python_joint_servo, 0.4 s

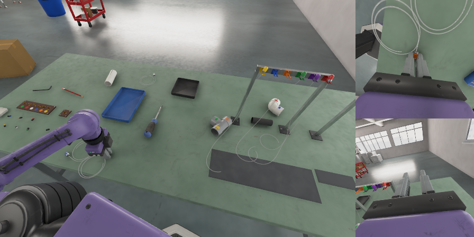R joints 77 77 110 104 -150 -21 -112, 675 -366 355, 98 18 0, 18 -98 0, 30. L joints 114 123 52 135 -77 -107 -14, 278 431 14, 0 0 -100, 91 42 0, 11. Torso joints 753. Base. Head 25 50. Camera 120 32 615, 58 27 -77, 42 -91 0
right.servo_j([1.351, 1.350, 1.919, 1.817, -2.617, -0.359, -1.953])
right.gripper.move(0.030)
left.servo_j([1.996, 2.150, 0.916, 2.364, -1.350, -1.861, -0.251])
left.gripper.move(0.011)
torso.move(0.753)
base.move(0.000, 0.000, 0.000)
head.move(0.436, 0.872)

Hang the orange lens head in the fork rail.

right.servo_j([1.351, 1.351, 1.919, 1.818, -2.617, -0.358, -1.953])
left.servo_j([1.986, 2.153, 0.956, 2.378, -1.311, -1.890, -0.235])
left.gripper.move(0.000)
